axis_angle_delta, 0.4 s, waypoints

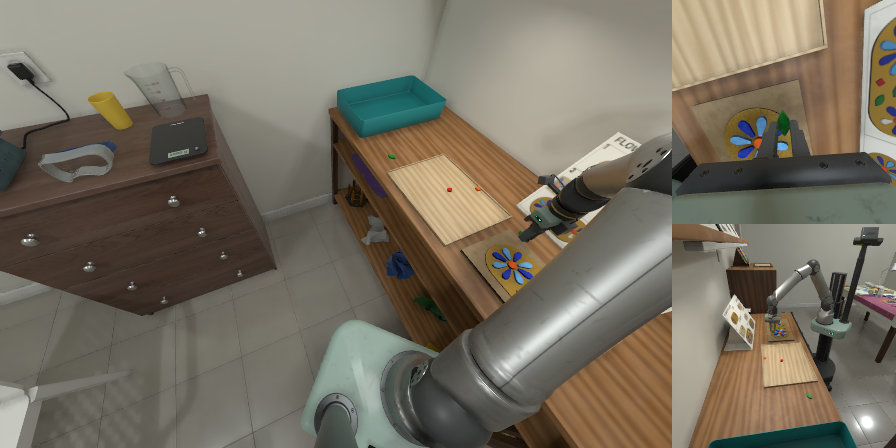R 530 -216 76, 1 0 -100, 59 -81 1, 16. Base. Camera -1 177 639, 52 21 -82, 38 -93 0

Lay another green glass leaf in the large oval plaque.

position: -15.3 -3.5 -0.8; rotation: 0.00 0.03 -1.00 11.9; gripper: 1.4
base: 0.0 0.0 0.0
